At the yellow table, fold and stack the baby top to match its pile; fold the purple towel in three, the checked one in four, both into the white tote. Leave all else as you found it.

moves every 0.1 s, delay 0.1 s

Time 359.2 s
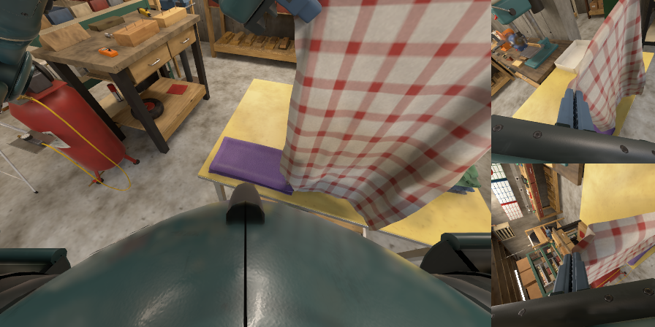C554 R586499299473547584510588454002e634536230 L521514319577547544517551416003e413524308 E500554

hold
hold
hold
hold
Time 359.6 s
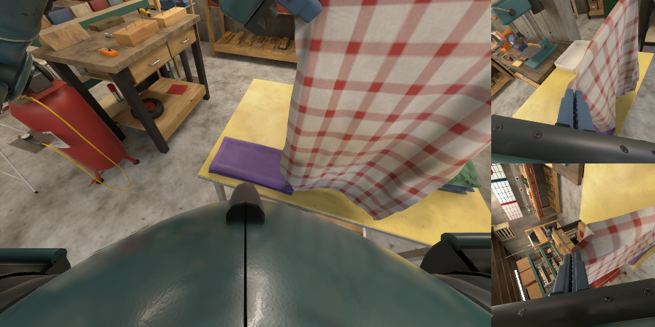C554 R586499299473547584510588454002e634536230 L521514319577547544517551416003e413524308 E500554

hold
hold
hold
hold
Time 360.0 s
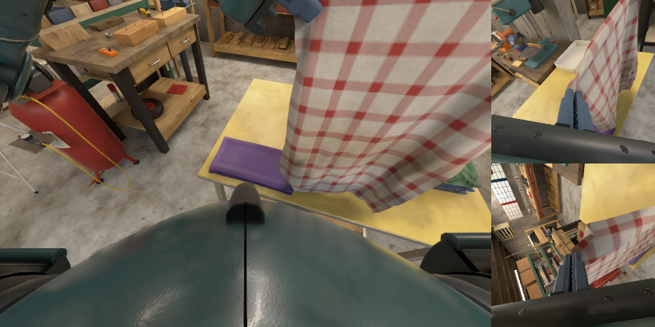C554 R586499299473547584510588454002e634536230 L521514319577547544517551416003e413524308 E500554

hold
hold
hold
hold
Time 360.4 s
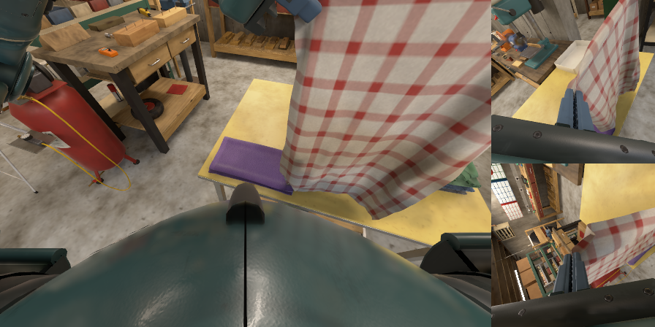C554 R586499299473547584510588454002e634536230 L521514319577547544517551416003e413524308 E500554

hold
hold
hold
hold
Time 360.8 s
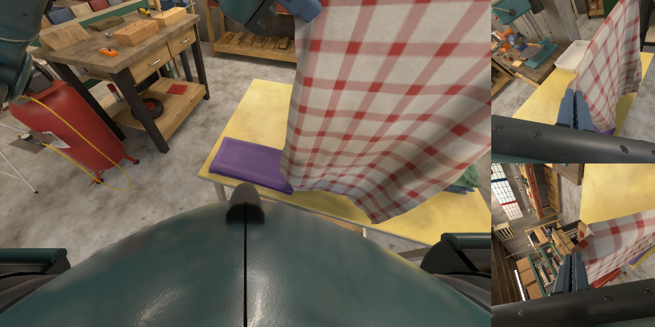C554 R586499299473547584510588454002e634536230 L521514319577547544517551416003e413524308 E500554

hold
hold
hold
hold
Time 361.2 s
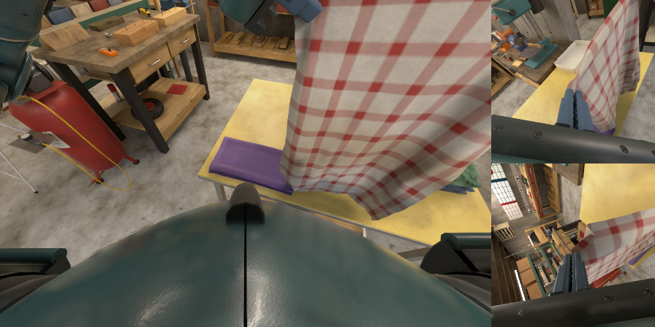C554 R586499299473547584510588454002e634536230 L521514319577547544517551416003e413524308 E500554

hold
hold
hold
R502500500 L499501502
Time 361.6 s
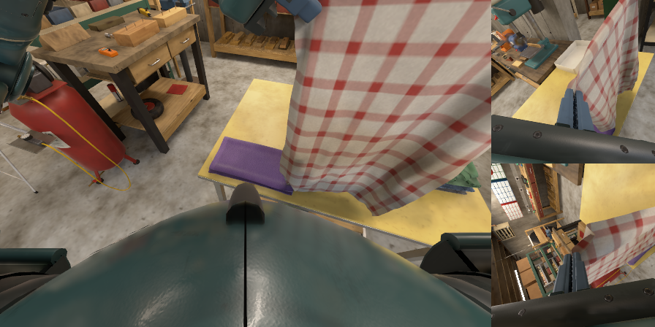C554 R586499299473547584510588454002e634536230 L521514319577547544517551416003e413524308 E500554

R503503503 L500503505500499501500
R505508507499501500500 L501506509501499502500
R508514514499502499500 L503511515502498503500
R510519519499503499500 L505514521502498504500
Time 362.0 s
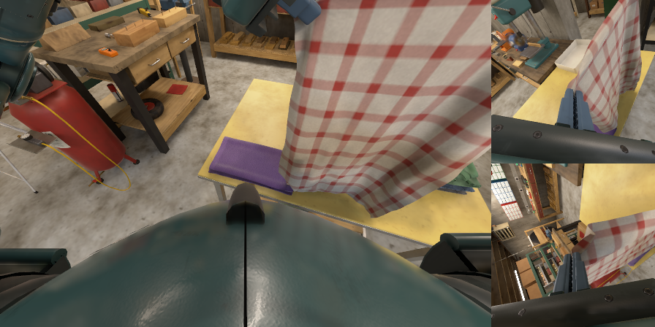C554 R587500301473548584509588453002e634537228 L521515321576547544516552416003e413525308 E500554

R511522521498504499500 L506517524503498505500e506502503
R511523523498504498500e499503496 L506519525504497506500e506501503
R510523524498504498500 L507521526504497506500e507502503
R510522524498504498500 L507522527503498505500e509505503
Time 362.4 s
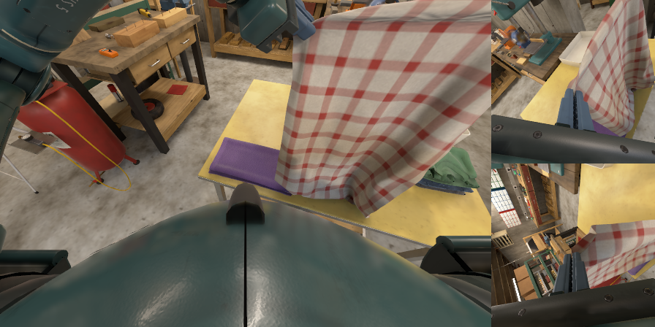C554 R591511312479550584508586450002e634539225 L525524331571551549514558420003e417527310 E500554

R511522524498504498500 L507522527503498505500e509508504
R511521524498503498500 L507523527503497505500e510506504
R511522524498503498500 L507523527504497506500e511507504
R511522525498504499500 L507524527504498506500e512509504
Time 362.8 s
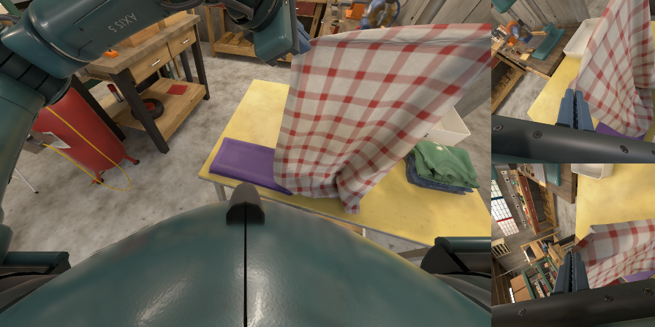C554 R595521322484554583507584447002e634538225 L529533343566554553511563423003e422530311 E500554

R511521525498504499500 L507525527503498505500e511506503
R510521524498504498500 L507524527503497505500e511505503
R510522524498504498500 L507524527504497506500
R511522524498504498500 L507524526504498506500
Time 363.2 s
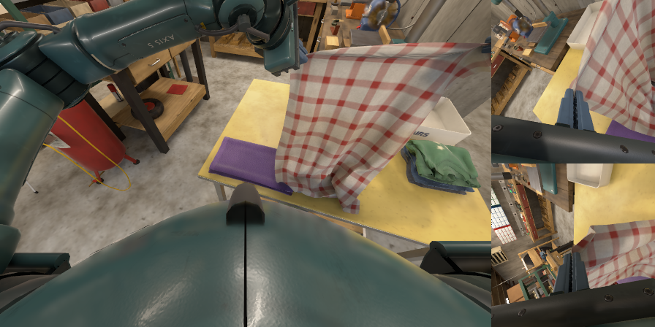C554 R599529332489556582506583444002e634537229 L532542352561556557507567426003e426532312 E500554

R511524523498504498500 L507525526504498505500
R510524523498504498500 L506523525504497505500
R510524523498504499500 L506523524504497506500
R510524522498504499500 L506524525503498506500
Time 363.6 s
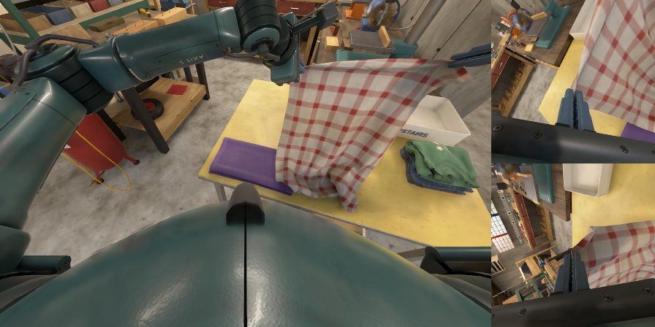C554 R602539342494559581504581442002e635535234 L536552363555557561503572431003e432535314 E500554

R510526522497504498500 L506524525503498505500
R509526522497504498500 L505523524504497505500
R509526522498504498500 L505523523504497506500
R509526521498504498500 L506523522504498506500
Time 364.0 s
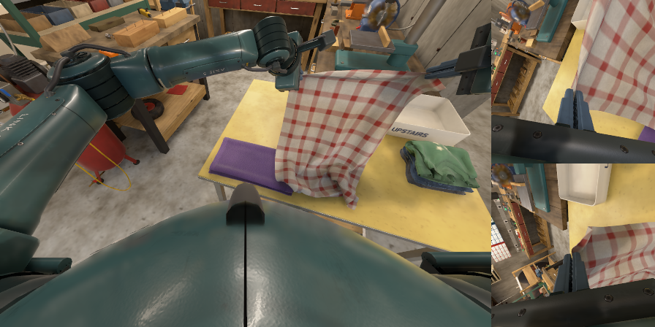C554 R606551353500562579502579438002e634535243 L539563374548558566498576435003e442539314 E500554

R508527520498503498500 L505523522504498505500
R507525519498503498500 L505521521504498505500
R506519515498503499500 L503516516503498504500
R505513510 L502511510
